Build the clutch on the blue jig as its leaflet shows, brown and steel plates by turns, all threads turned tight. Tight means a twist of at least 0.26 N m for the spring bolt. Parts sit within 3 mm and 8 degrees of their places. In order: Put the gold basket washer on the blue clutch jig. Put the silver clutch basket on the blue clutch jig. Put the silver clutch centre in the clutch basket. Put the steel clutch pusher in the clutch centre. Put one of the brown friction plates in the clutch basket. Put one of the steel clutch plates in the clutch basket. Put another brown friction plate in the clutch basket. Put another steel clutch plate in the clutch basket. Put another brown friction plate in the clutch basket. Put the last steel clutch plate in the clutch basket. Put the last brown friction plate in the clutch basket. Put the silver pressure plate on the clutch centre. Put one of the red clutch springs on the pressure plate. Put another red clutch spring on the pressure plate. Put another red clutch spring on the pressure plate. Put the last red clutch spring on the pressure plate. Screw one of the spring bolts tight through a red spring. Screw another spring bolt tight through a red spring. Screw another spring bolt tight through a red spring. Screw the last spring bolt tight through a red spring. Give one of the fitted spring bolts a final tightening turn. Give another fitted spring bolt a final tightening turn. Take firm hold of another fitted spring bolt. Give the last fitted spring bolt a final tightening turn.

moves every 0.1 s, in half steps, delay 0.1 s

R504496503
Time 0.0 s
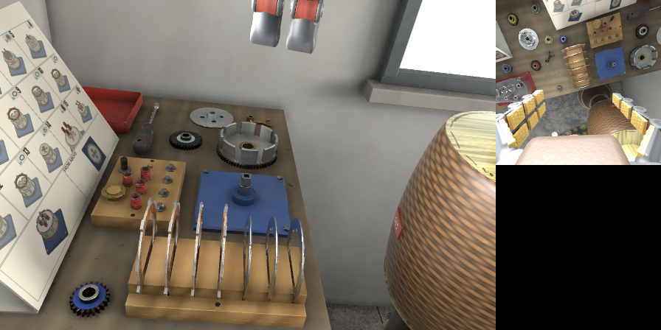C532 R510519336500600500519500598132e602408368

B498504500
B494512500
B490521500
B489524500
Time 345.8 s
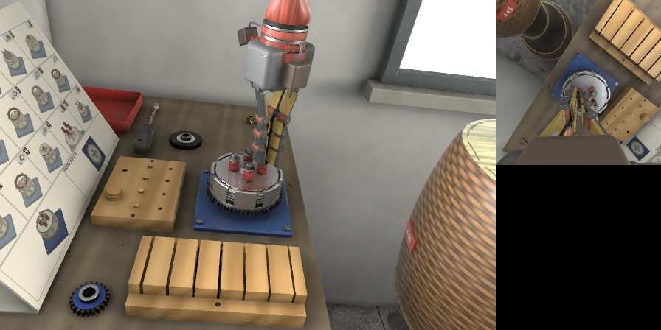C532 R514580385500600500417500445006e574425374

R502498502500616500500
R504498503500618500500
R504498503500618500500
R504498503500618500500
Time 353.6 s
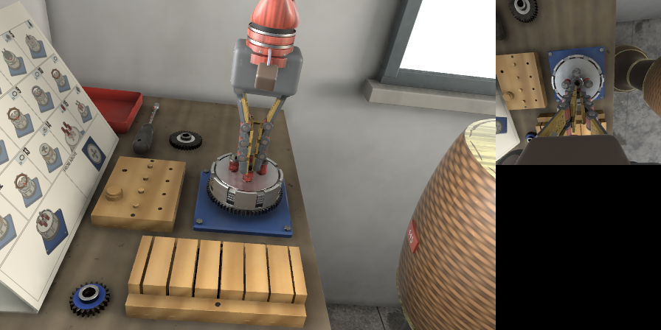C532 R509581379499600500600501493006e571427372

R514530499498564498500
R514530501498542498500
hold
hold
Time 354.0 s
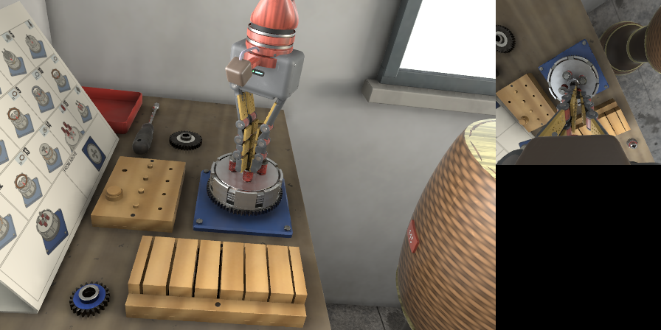C532 R509581379499600500589501455007e570427372

hold
R508512501499504496500
R504498501499504496510
R504496503498504498509
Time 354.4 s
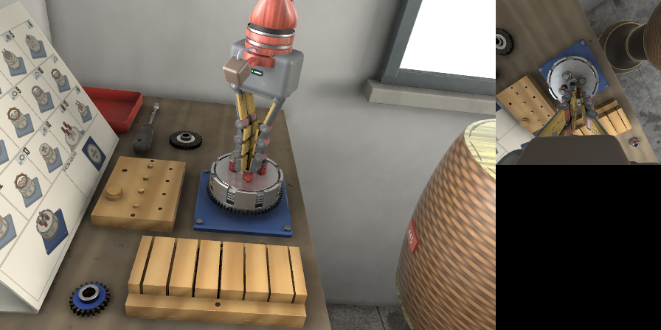C532 R509581379500600500589500454007e570427372

R504494501500502500500
hold
hold
hold
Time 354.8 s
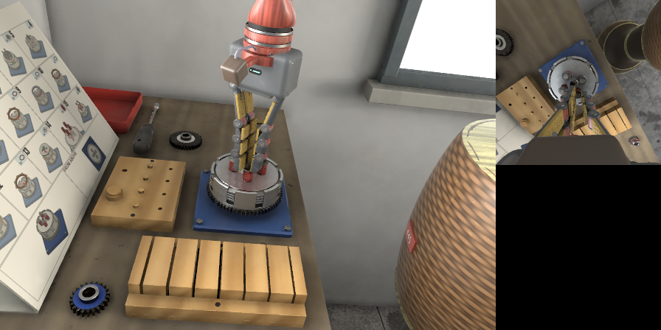C532 R509580379500600500589500453016e571426372

hold
hold
R503486507500492500500
R502478513500482500500
R502480525500458500500
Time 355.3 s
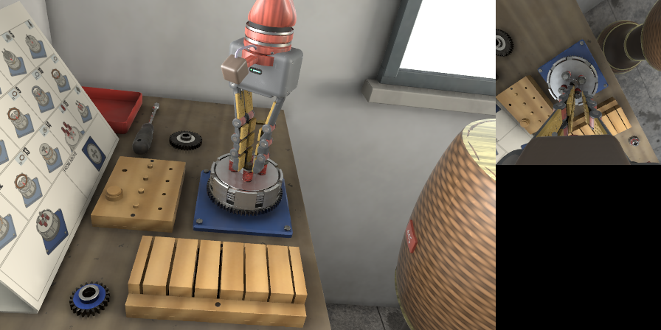C532 R509579380500600500590500457016e572425372

R504490535500434500500
R503496541500422500500
R500498543500422500500
R501500537500434500500
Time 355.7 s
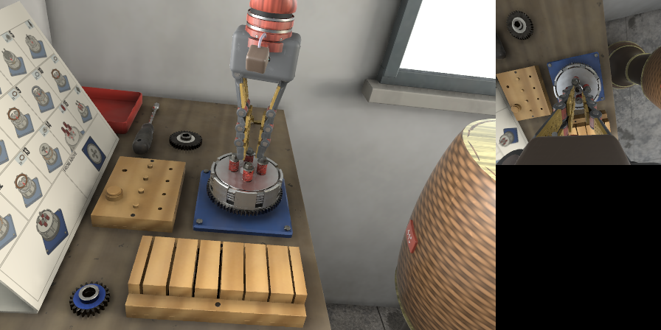C532 R509577387500600500600500500016e573425375

R501500529500448500500
R503508515500470500500
R503514507500488500484
R504512501
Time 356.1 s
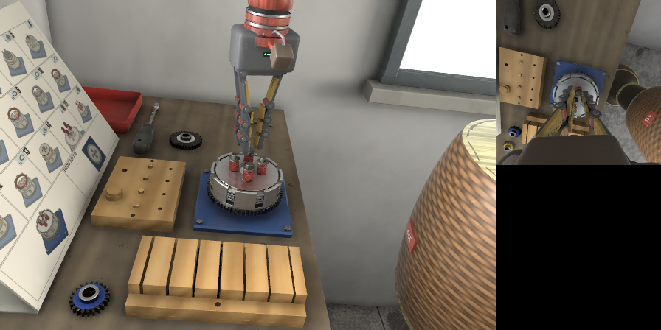C532 R509579391500600499595500531016e571426378

hold
R502498500
hold
hold
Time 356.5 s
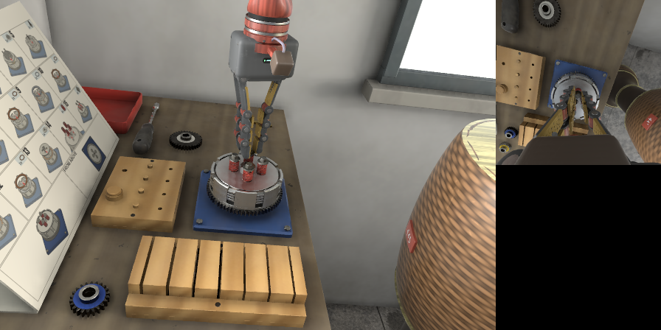C532 R509580391500600500595500531009e571427378

hold
hold
hold
hold
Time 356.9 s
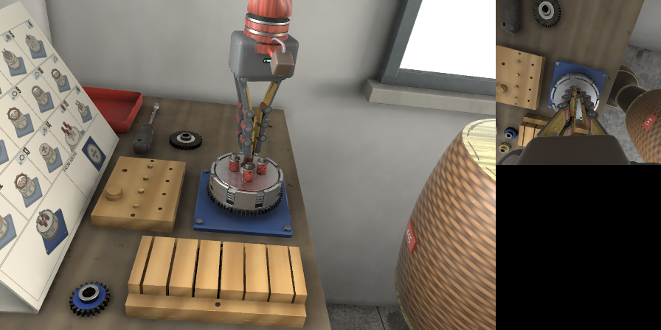C532 R509580391501600500595500531007e571427378

R502498500500502500500
R506508499500514500500
R508516499500530500500
R511526498500544500500
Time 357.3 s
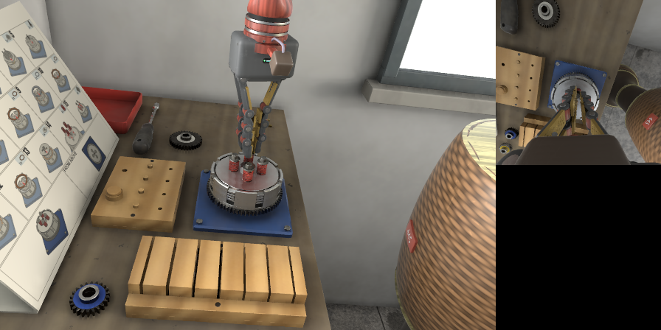C532 R509580391501600500596500528006e570427378

R513532498500550500500
R513532496500554498500
R513532496498556498500
R513532496498556498500
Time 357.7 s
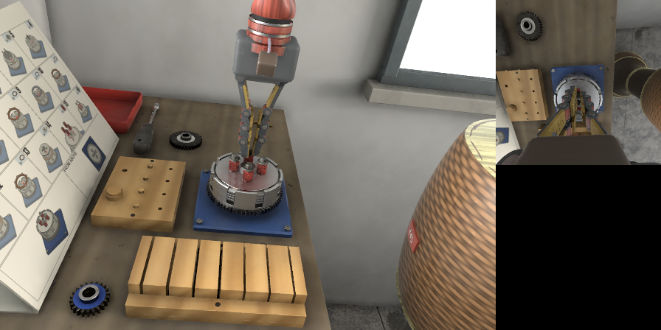C532 R509580391499600500600501497006e570427377

R513530498498556498500
R513530498498556498500
R513530498498552498500
R513530498498536498500
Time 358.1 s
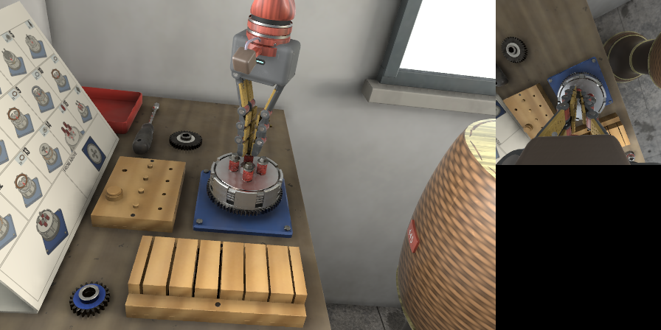C532 R509581391499600500590502456007e570427377

hold
hold
hold
R508512499
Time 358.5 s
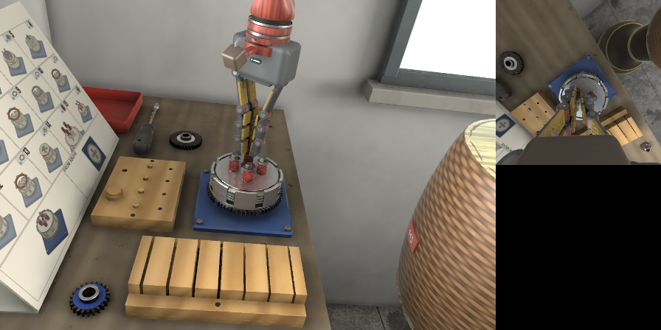C532 R509581391499600501585502447007e570427377

R504498501496502497510
R502494500498502498508
hold
hold
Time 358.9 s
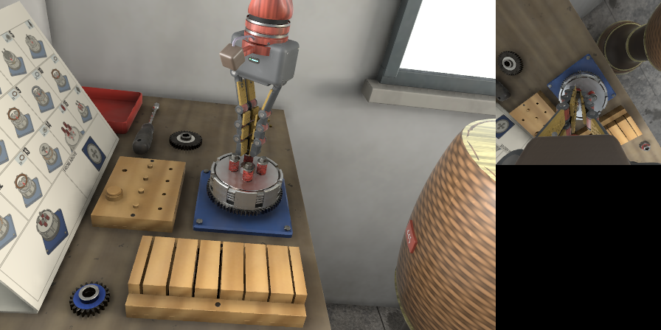C532 R509581391500600500585500447007e571427377

hold
hold
hold
hold
R502488500498494500500
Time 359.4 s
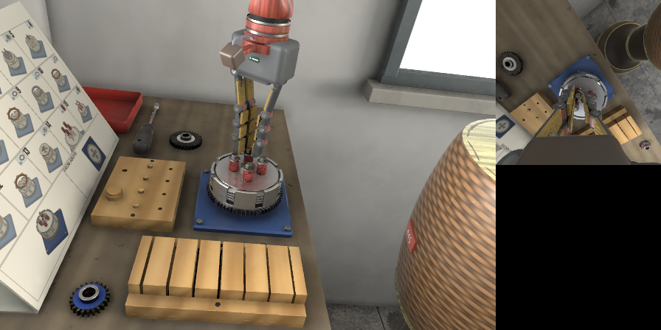C532 R509580391500600500584500446016e571427377

R498478498498484500500
R490480490500464500500
R485490483500444500500
R481498480500434500500
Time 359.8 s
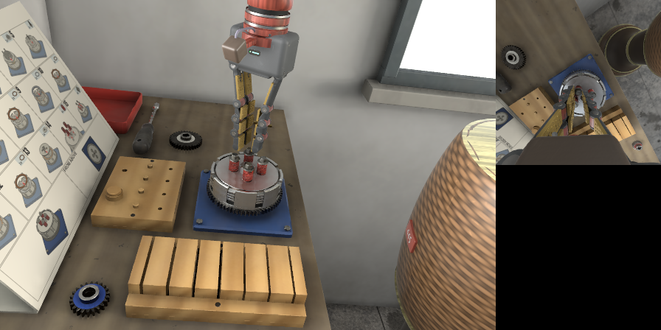C532 R508578390500600499590500457016e572426377

R481498482500436500500
R486500485500446500500
R492502490500458500500
R497508495500476502500
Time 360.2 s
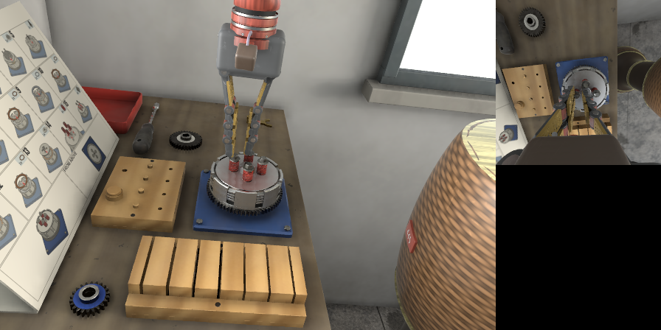C532 R503578386501600500600499499016e569427375

R498512498500492502484
R502510500
R502504500500500500500
hold
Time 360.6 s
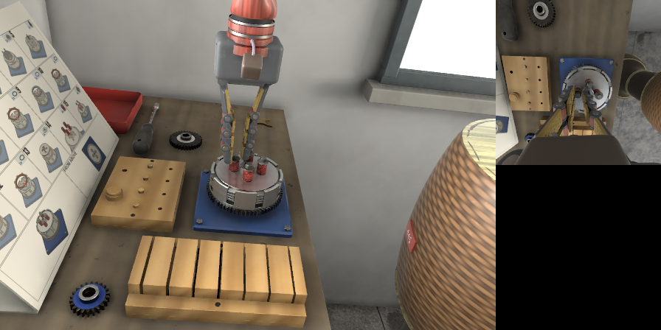C532 R503580385500600500599500510016e567428375

hold
R504496503
hold
hold
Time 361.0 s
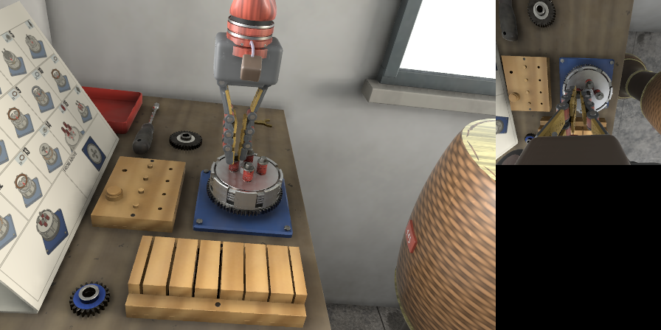C532 R503580385500600500599500510007e567428375

hold
hold
R504498501498502500500
R506506501498510500500
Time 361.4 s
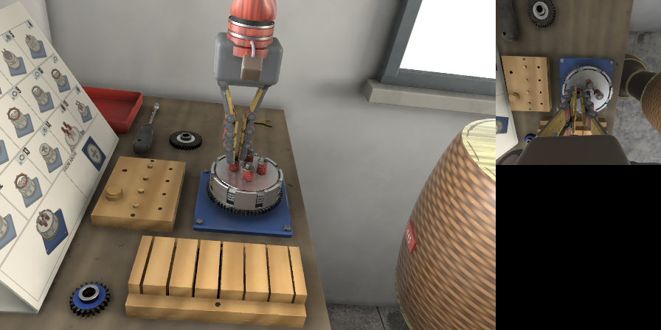C532 R503580385500600500599500510006e567428375

R510516500500520500500
R512524500500534500500
R514530499500544498500
R514532499499548496500
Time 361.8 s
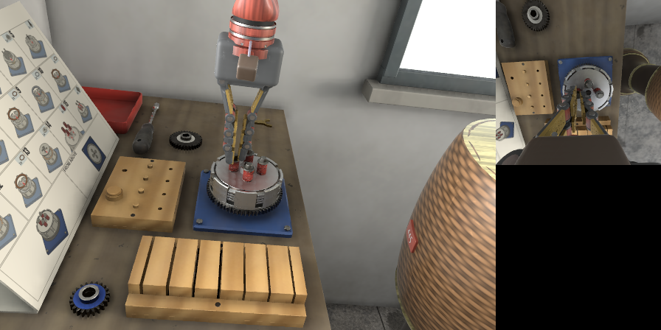C532 R503581385499600500600501497006e567428375

R514532499499548496500
R514530499499550496500
R514530499498548498500
R514530499498532498500
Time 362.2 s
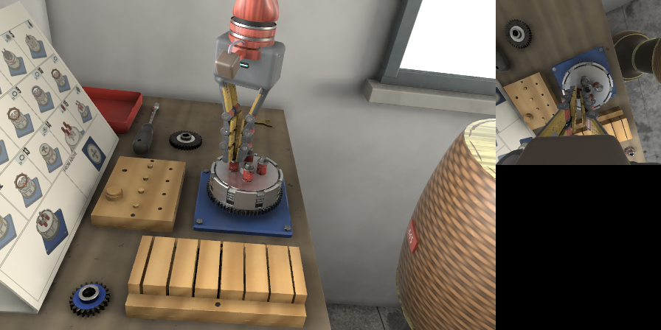C532 R503581385499600500594501465006e567429375

hold
hold
R508512499
R504498501499504496510
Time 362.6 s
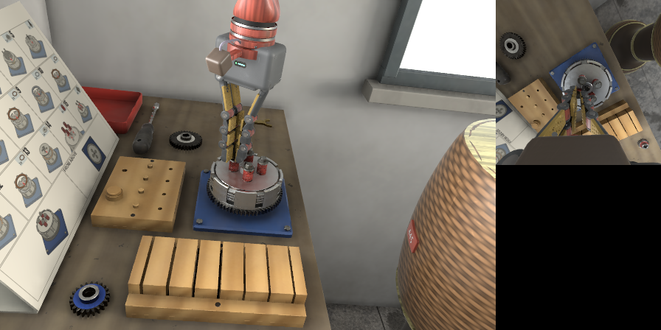C532 R503581385498600500589502454006e567429375

R504496501499502496509
R504494501
R504494501500502500500
hold
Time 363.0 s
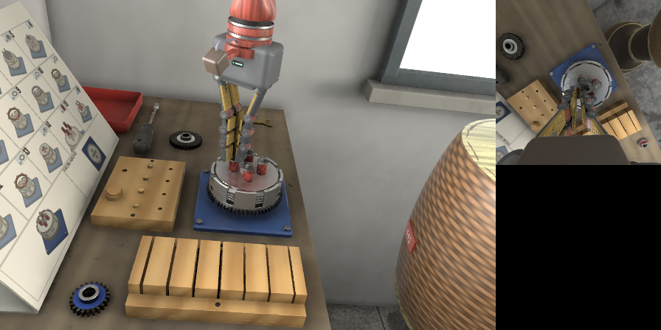C532 R503581385500600499588500453007e567428375

hold
hold
hold
R508486501500490500500
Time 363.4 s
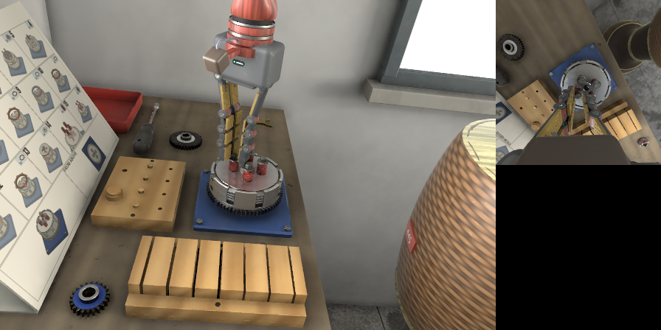C532 R503580385500600500588500452015e567428375

R518476501500478500500
R536478503500454500500
R551490501500434500500
R553498502500432500500
